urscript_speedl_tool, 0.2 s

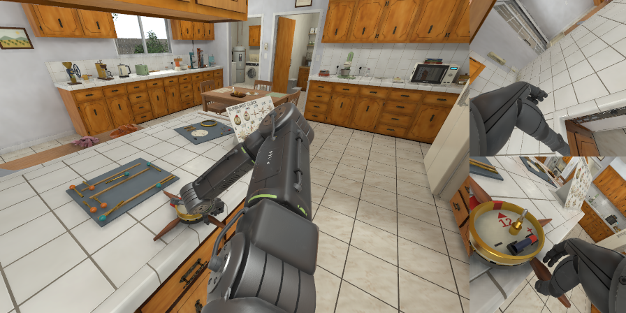R -85 537 497, -1 100 0, 36 1 93, 33, tips 12 17 104, 20 62 105, 5 63 105, -8 33 53, -18 33 47. L -453 228 -193, 0 100 0, 98 0 -22, 81, tips 13 10 103, 18 -89 104, 3 -90 105, -11 -90 102, -24 -88 86. Base. Head -77 30. Camera 571, 0 50 87, 100 0 0

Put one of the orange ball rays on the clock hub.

speedl(in_tool([-0.001, -0.004, -0.055, 0.00, 0.00, 0.00]), a=5) # right
rq_move(149) # right
set_thumb([0.000, 0.000, 0.000]) # right
set_index([0.000, 0.000, 0.000]) # right
set_middle([0.000, 0.000, 0.000]) # right
set_ring([-0.005, 0.000, 0.008]) # right
set_little([-0.001, 0.000, 0.005]) # right
speedl(in_tool([0.000, 0.000, 0.000, 0.00, 0.00, 0.00]), a=5) # left
rq_move(0) # left
set_thumb([0.000, 0.000, 0.000]) # left
set_index([0.000, 0.000, 0.000]) # left
set_middle([0.000, 0.000, 0.000]) # left
set_ring([0.000, 0.000, 0.000]) # left
set_little([0.000, 0.000, 0.000]) # left
set_base([0.000, 0.000, 0.00])
set_head([0.00, 0.00])
